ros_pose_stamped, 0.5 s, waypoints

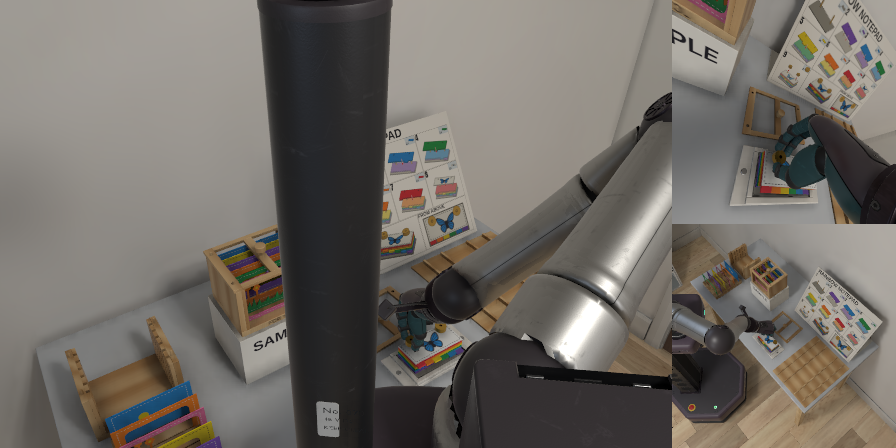R 442 76 54, 0 1 -100, 94 34 0, 15, tips 14 31 124, 24 61 125, 6 60 125, -10 42 57, -22 42 51. Base. Camera -286 121 811, 81 10 -57, 12 -99 -1
pose: {position: {x: 0.4416, y: 0.0763, z: 0.0544}, orientation: {x: -0.574, y: -0.819, z: -0.003, w: 0.002}}
gripper: {position: 0.0147}
thumb: {thumb_x: 0.0144, thumb_y: 0.0309, thumb_z: 0.1242}
index: {index_x: 0.0240, index_y: 0.0608, index_z: 0.1253}
middle: {middle_x: 0.0060, middle_y: 0.0603, middle_z: 0.1247}
ring: {ring_x: -0.0098, ring_y: 0.0419, ring_z: 0.0566}
little: {little_x: -0.0219, little_y: 0.0416, little_z: 0.0512}
base: {forward: 0.0000, left: 0.0000, turn_left: 0.000}

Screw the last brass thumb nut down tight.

pose: {position: {x: 0.4418, y: 0.0763, z: 0.0541}, orientation: {x: -0.887, y: -0.462, z: 0.001, w: 0.000}}
gripper: {position: 0.0004}
thumb: {thumb_x: 0.0160, thumb_y: 0.0416, thumb_z: 0.1212}
index: {index_x: 0.0227, index_y: 0.0557, index_z: 0.1241}
middle: {middle_x: 0.0060, middle_y: 0.0582, middle_z: 0.1238}
ring: {ring_x: -0.0098, ring_y: 0.0427, ring_z: 0.0557}
little: {little_x: -0.0216, little_y: 0.0416, little_z: 0.0511}
base: {forward: 0.0001, left: 0.0000, turn_left: 0.000}
